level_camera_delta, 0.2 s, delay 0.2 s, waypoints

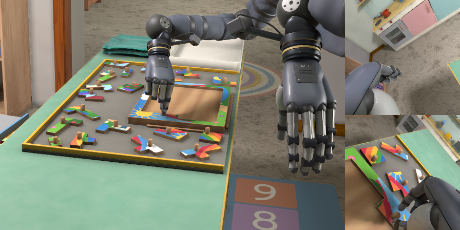R 3 541 1434, -3 100 -5, 15 -5 -99, 7, tips 15 31 125, 15 62 126, 6 44 71, -10 41 63, -22 39 57. L 200 364 807, 0 100 0, -2 0 100, 96, tips 15 12 123, 21 -106 124, 4 -106 125, -13 -107 122, -28 -104 102. Base. Camera 595, 2 37 93, 100 -5 0

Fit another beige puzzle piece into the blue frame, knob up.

R505478467501512499511t500493500i499508500m500500502r500500501l500500502 L500500500500501500500 B500500500
